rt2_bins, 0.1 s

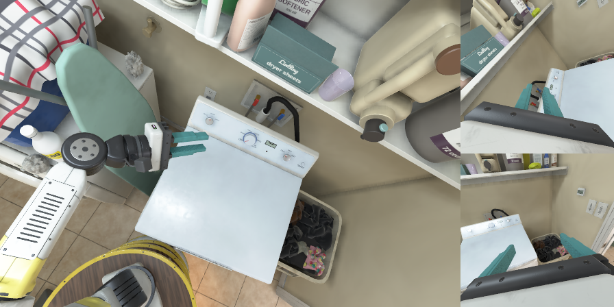R 397 -206 1333, 81 43 -39, 51 -85 13, 110. L 415 494 1380, 95 -2 -30, -27 -54 -80, 27. Camera 299 322 1925, 31 21 -93, 92 -32 24

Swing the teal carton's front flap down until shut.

0 128 128 128 128 128 128 0 137 128 145 121 125 135 213
